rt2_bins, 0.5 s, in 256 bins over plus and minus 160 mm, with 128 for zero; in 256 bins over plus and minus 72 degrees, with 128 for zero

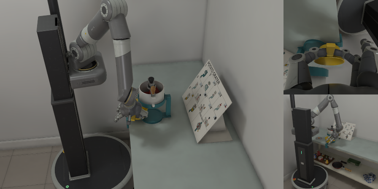R 276 -251 83, 17 43 -89, -92 39 1, 15, tips 0 -22 157, 30 99 175, 0 16 159, -30 95 176. Base. Camera 63 -1554 1212, 16 79 -60, 97 -22 -3

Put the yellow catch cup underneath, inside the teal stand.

0 164 135 124 128 128 91 255 128 128 128 128 128 128 128 128 128 128 128 128 128 128 128
